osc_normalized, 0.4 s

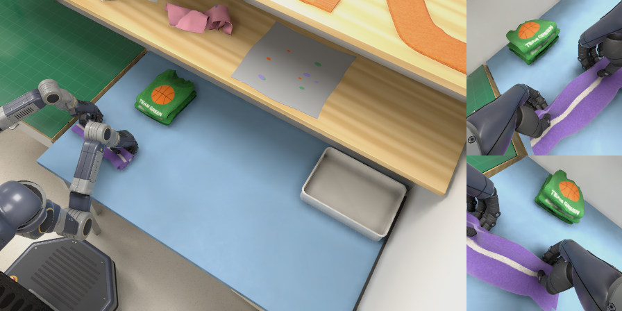R 501 -72 818, -19 8 -98, 97 -13 -20, 13, tips 16 39 120, 20 65 123, 4 69 124, -13 70 122, -28 72 109. L 519 87 820, -23 -13 -96, -94 30 19, 10, tips 17 -41 119, 21 -64 124, 4 -68 124, -12 -70 121, -28 -72 110. Base. Camera -28 -826 2224, 46 24 -86, 54 -84 6

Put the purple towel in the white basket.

[-0.023, 0.002, -0.003, 0.010, 0.060, 0.001, 1.00, 0.003, 0.025, -0.004, 0.002, -0.032, -0.007, 0.000, -0.033, -0.002, 0.000, -0.042, 0.000, -0.003, -0.041, 0.000, -0.023, -0.001, -0.004, 0.022, 0.061, -0.001, 1.00, -0.007, 0.037, 0.030, 0.003, -0.002, 0.007, 0.000, 0.018, 0.001, 0.001, 0.042, -0.002, 0.005, 0.045, -0.006, 0.000, 0.000, 0.000]
